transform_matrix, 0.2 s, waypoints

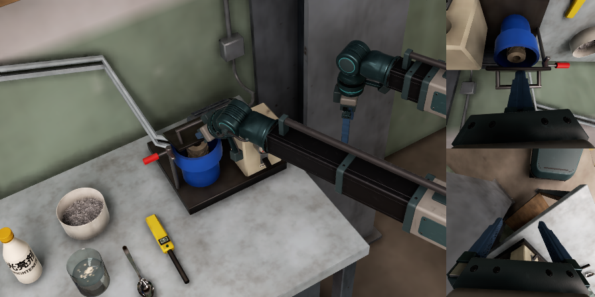R 469 -322 996, 0 0 -100, 0 100 0, 80. L 825 -160 1059, 56 -38 -73, 56 83 0, 0. Camera 363 810 2164, 26 -62 -74, -95 -29 -9
right matrix: -1.000 0.000 -0.002 0.469 0.000 1.000 0.001 -0.322 0.002 0.001 -1.000 0.996; gripper: 0.080
left matrix: -0.609 0.562 0.560 0.825 0.410 0.827 -0.383 -0.160 -0.679 -0.004 -0.734 1.059; gripper: 0.000

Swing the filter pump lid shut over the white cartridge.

right matrix: -1.000 0.000 -0.001 0.469 0.000 1.000 0.000 -0.322 0.001 0.000 -1.000 0.996
left matrix: -0.698 0.561 0.446 0.823 0.469 0.828 -0.308 -0.156 -0.542 -0.006 -0.840 1.033
